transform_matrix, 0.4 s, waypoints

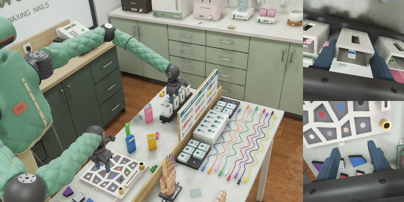R 513 -21 149, 0 0 -100, 98 -21 0, 50. L 673 680 90, 0 0 -100, -23 -97 0, 57. Base. Camera 1162 -902 1246, -31 76 -57, 94 32 -9
right matrix: 0.212 0.977 -0.001 0.513 0.977 -0.212 -0.004 -0.021 -0.004 0.000 -1.000 0.149; gripper: 0.050
left matrix: 0.973 -0.230 0.002 0.673 -0.230 -0.973 -0.002 0.680 0.003 0.001 -1.000 0.090; gripper: 0.057
base: 0.000 0.000 0.000

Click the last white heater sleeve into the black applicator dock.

right matrix: 0.211 0.977 -0.002 0.512 0.977 -0.211 -0.004 -0.023 -0.004 -0.001 -1.000 0.149
left matrix: 0.973 -0.230 0.001 0.671 -0.230 -0.973 -0.005 0.679 0.002 0.004 -1.000 0.069; gripper: 0.047
